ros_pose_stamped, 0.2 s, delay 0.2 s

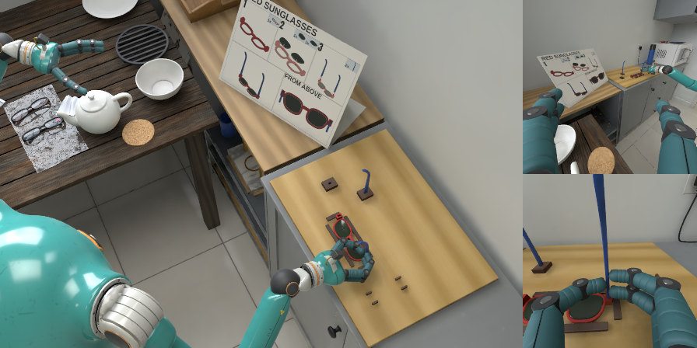R 533 -563 865, 81 -53 -24, -54 -84 2, 3, tips 0 -13 130, 12 7 131, -12 6 130. L 542 274 1068, 38 -90 -20, -93 -37 -5, 126, tips 0 75 145, 12 -74 147, -12 -74 147. Base. Camera -131 -727 2322, 43 30 -85, 53 -85 -3
right_pose: {position: {x: 0.5328, y: -0.5631, z: 0.8651}, orientation: {x: 0.759, y: -0.214, z: 0.588, w: 0.180}}
right_gripper: {position: 0.0025}
right_thumb: {thumb_x: 0.0000, thumb_y: -0.0132, thumb_z: 0.1298}
right_index: {index_x: 0.0115, index_y: 0.0069, index_z: 0.1310}
right_middle: {middle_x: -0.0115, middle_y: 0.0059, middle_z: 0.1300}
left_pose: {position: {x: 0.5415, y: 0.2738, z: 1.0679}, orientation: {x: 0.635, y: -0.446, z: 0.533, w: 0.338}}
left_gripper: {position: 0.1261}
left_thumb: {thumb_x: 0.0000, thumb_y: 0.0751, thumb_z: 0.1454}
left_index: {index_x: 0.0115, index_y: -0.0741, index_z: 0.1465}
left_middle: {middle_x: -0.0115, middle_y: -0.0741, middle_z: 0.1465}
base: {forward: 0.0000, left: 0.0000, turn_left: 0.000}

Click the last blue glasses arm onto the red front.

right_pose: {position: {x: 0.5349, y: -0.5319, z: 0.8645}, orientation: {x: 0.759, y: -0.214, z: 0.588, w: 0.180}}
right_gripper: {position: 0.0424}
right_thumb: {thumb_x: 0.0000, thumb_y: -0.0329, thumb_z: 0.1291}
right_index: {index_x: 0.0115, index_y: 0.0312, index_z: 0.1301}
right_middle: {middle_x: -0.0115, middle_y: 0.0300, middle_z: 0.1300}
left_pose: {position: {x: 0.5412, y: 0.2738, z: 1.0676}, orientation: {x: 0.635, y: -0.446, z: 0.533, w: 0.338}}
